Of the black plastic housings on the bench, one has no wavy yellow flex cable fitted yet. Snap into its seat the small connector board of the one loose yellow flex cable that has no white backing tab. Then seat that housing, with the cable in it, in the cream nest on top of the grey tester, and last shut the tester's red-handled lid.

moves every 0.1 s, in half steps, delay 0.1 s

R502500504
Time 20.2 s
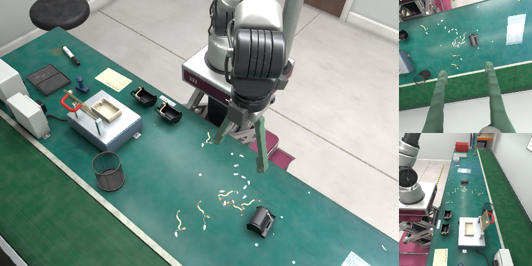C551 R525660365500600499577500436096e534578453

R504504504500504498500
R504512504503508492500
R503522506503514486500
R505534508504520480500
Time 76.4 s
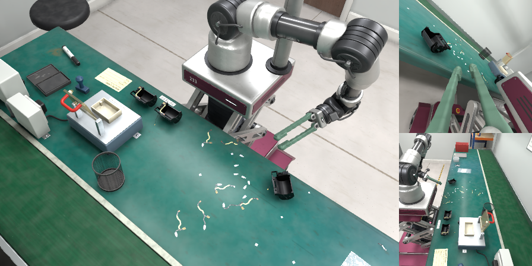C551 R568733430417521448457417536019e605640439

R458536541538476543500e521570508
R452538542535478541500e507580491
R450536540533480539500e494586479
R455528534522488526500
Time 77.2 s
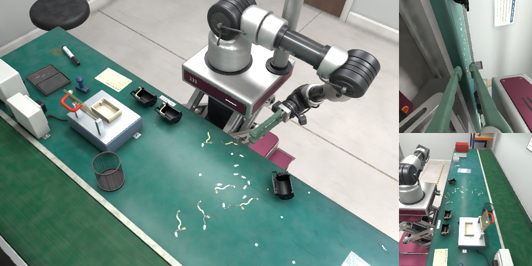C551 R550745444425509434494400494019e613668445

hold
hold
hold
hold
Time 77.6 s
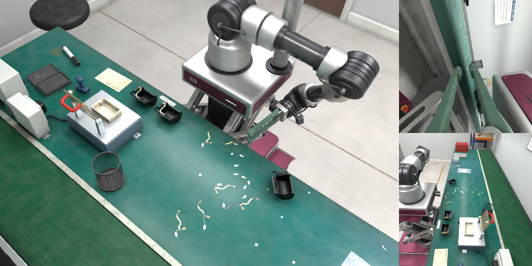C551 R548745445425509435493400494019e613670445

R496502500500500500492
R490504497
R489504493
R489502491
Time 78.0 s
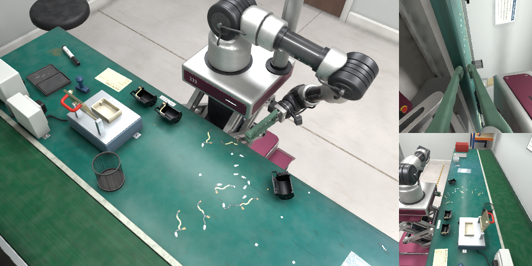C551 R546746444425509435493400494011e612670444

R491500491
R491500491
R494500496
hold
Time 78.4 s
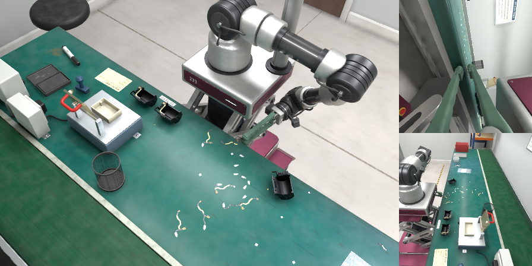C551 R544746442425509435493400494011e611671443

hold
R502500502500500500488
hold
hold
hold
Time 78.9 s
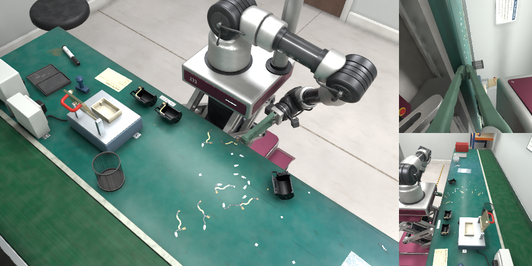C551 R544746442425509435493400494000e611671442

hold
hold
R502498500500500500513
hold
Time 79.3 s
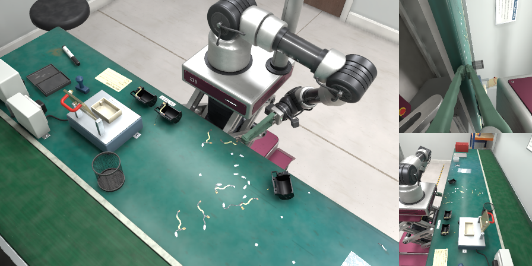C551 R544746442425509435493400494000e611671442

R502500502
hold
R502500500498498500500
R502500498498494500500
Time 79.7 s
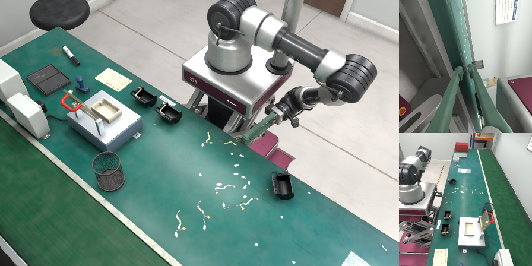C551 R544746442425509435493400494013e611671442

R502498498500488500500e489508487
R502498498500484500500e489516489
R500500498500484500500e489516487
R500500498500486500500e485518485
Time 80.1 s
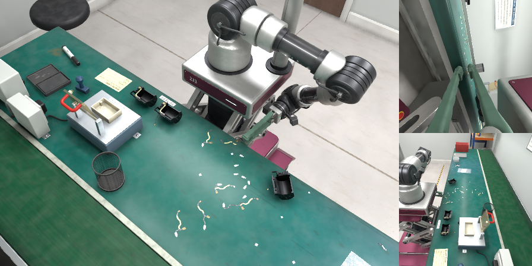C551 R544746441430509429493400494013e611673443

R502500500500492500500
hold
hold
hold
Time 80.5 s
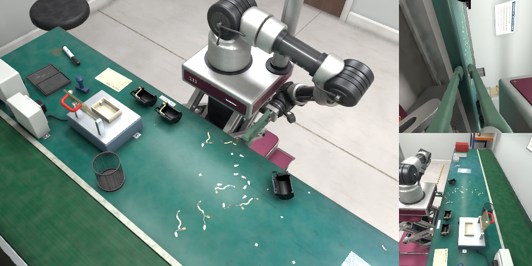C551 R544746441435509425494400493013e611676443

hold
hold
R502498502500500500487
hold
hold
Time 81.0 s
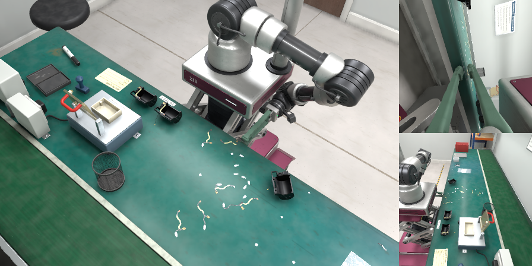C551 R544746441435509425494400493005e611676444

R502500500
hold
hold
hold
hold
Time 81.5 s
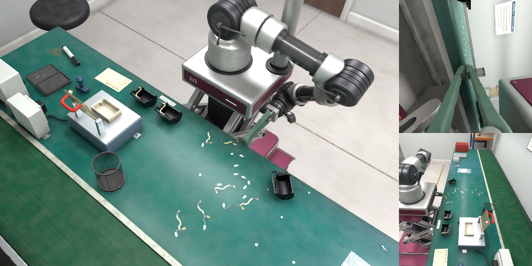C551 R544746441435509425494400493000e611676443

R502494502500502500500
R502490502500504500500e491482487
R502490500500504500500e491480487
R502490500498504502500e491482485
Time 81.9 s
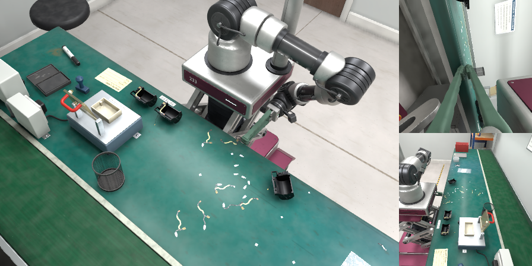C551 R544745441434509426494400493000e611674443

hold
R502498502
R502498502500500500500
hold
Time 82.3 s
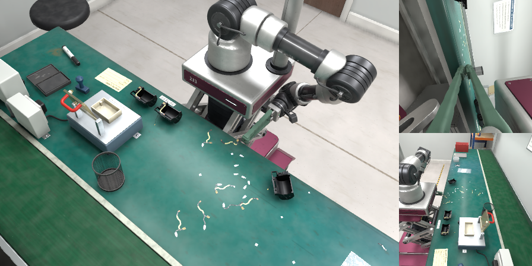C551 R544744441433508427494400494000e612672444

hold
hold
R502504504
R503508506
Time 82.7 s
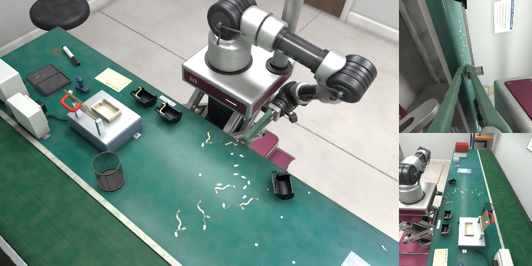C551 R544744441432509427494400494000e612672444

R503510506
R503510506
hold
hold
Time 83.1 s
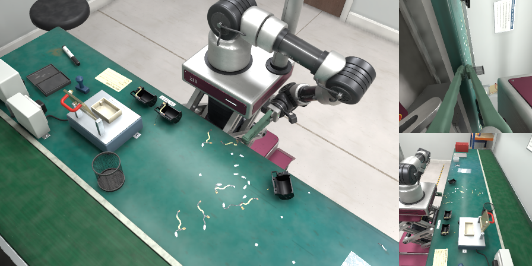C551 R544746442432508427494400494000e612674444

hold
hold
R502498502500500500513
hold
hold
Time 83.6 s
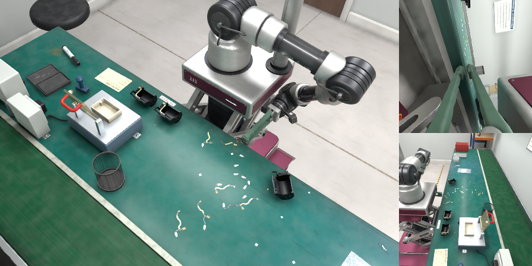C551 R545746442432509427494400494012e612674445

hold
R500500500
R496500498
R494500497
R496500498
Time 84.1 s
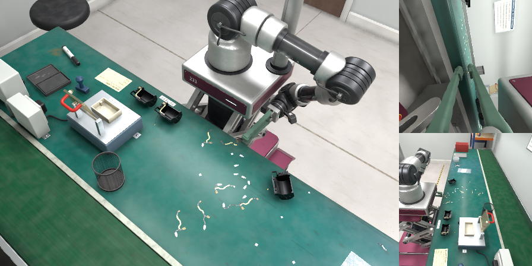C551 R544746441432509427494400494013e612674444

hold
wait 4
R502498500
hold
hold
